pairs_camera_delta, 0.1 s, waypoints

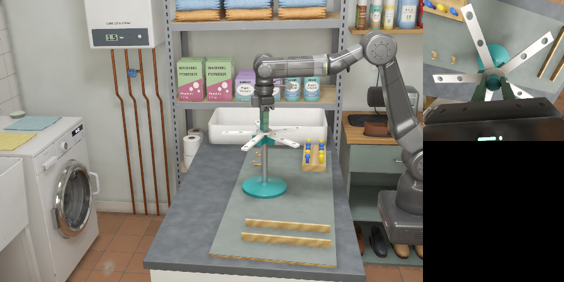R 191 -56 1685, 4 93 36, 12 35 -93, 30. Base. Camera 819, -4 -93 -36

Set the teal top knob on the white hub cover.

position x=+0 y=+0 z=+0 rotation rx=+0.1 ry=+0.1 rz=+0.0 grip=+11 | base forward=+0 left=+0 turn_left=+0.0
